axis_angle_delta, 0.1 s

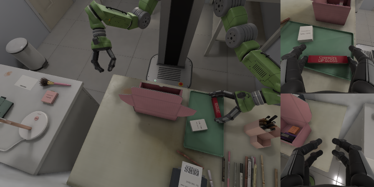R 527 -319 154, 72 23 -66, 31 -95 0, 26, tips 18 -21 147, 18 21 146, -18 21 146, -18 -21 146. L 578 241 32, 15 -75 -65, -98 -19 0, 115, tips 18 66 147, 18 -65 148, -18 -65 148, -18 65 148. Base. Camera 888 -16 691, -43 -17 -89, -22 97 -8

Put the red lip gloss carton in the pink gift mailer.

right position: 0.0 0.0 0.0; gripper: 2.6; thumb: 0.0 0.0 -0.1; index: 0.0 0.0 0.0; middle: 0.0 0.0 0.0; ring: 0.0 0.0 0.0
left position: 0.0 0.0 0.0; rotation: 0.41 -0.70 0.59 0.1; gripper: 11.7; thumb: 0.0 -0.1 -0.1; index: 0.0 -0.1 -0.1; middle: 0.0 -0.2 -0.1; ring: 0.0 0.1 -0.1
base: 0.0 0.0 0.0
